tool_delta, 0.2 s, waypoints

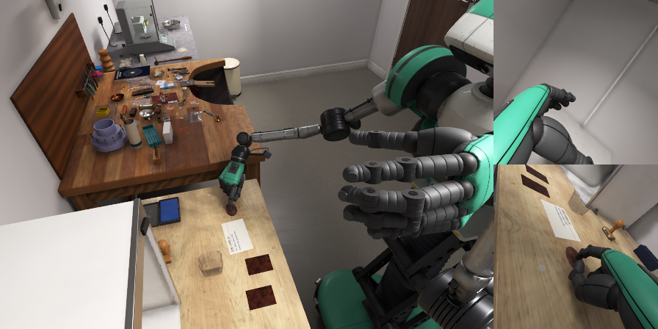R -85 862 791, -9 98 -20, -40 -22 -89, 0, tips 33 78 94, 29 114 118, 5 40 64, -10 37 59, -22 38 55. L 99 194 227, -95 11 30, 32 31 90, 96, tips 15 12 123, 21 -106 124, 4 -106 125, -13 -107 122, -28 -104 102. Camera 854, -3 66 75, 100 5 0

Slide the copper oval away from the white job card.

R505495504502499504500t500500500i500497500m500500500r500500500l500500500 L500500500
